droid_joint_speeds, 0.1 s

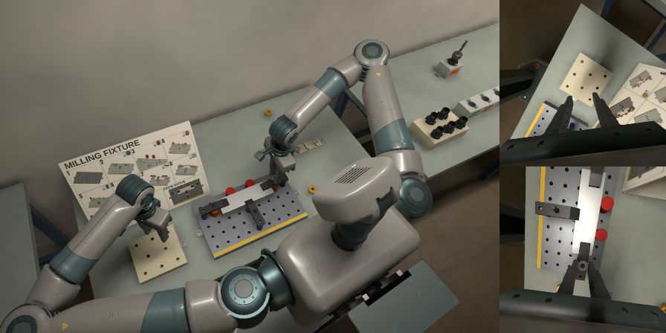R joints 107 29 -109 134 -87 72 16, 417 -97 112, 0 0 -100, 100 -8 0, 25. L joints 85 72 -74 137 97 -98 10, 406 350 158, 0 0 -100, 82 58 0, 48. Torso joints 705. Base. Camera -58 341 1136, 45 -31 -83, -51 -86 4

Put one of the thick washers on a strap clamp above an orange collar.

[-0.09, 0.00, -0.05, -0.01, -0.12, -0.02, 0.02, 1.00, 0.00, 0.00, 0.00, 0.00, 0.00, 0.00, 0.00, 0.62, 0.000, 0.000, 0.000, 0.00]
